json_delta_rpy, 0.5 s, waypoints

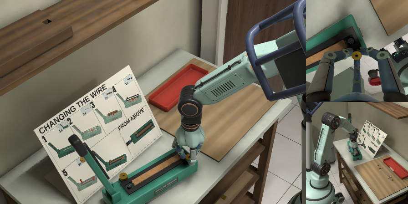R 345 176 89, 1 0 -100, -93 -36 -1, 21, tips 0 -19 146, 16 9 145, -16 9 145. Base. Camera -242 953 1214, 51 -54 -67, -75 -66 -4

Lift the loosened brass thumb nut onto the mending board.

{"arm": {"position": {"x": 16.7, "y": -48.7, "z": 22.8}, "rotation": {"roll": 0.1, "pitch": 0.0, "yaw": -19.4}, "grip": 0.04, "thumb": {"thumb_x": 0.0, "thumb_y": 12.3, "thumb_z": -5.6}, "index": {"index_x": -12.5, "index_y": -10.4, "index_z": -7.3}, "middle": {"middle_x": 12.4, "middle_y": -9.0, "middle_z": -7.1}}, "base": {"forward": -0.1, "left": 0.2, "turn_left": 0.0}}
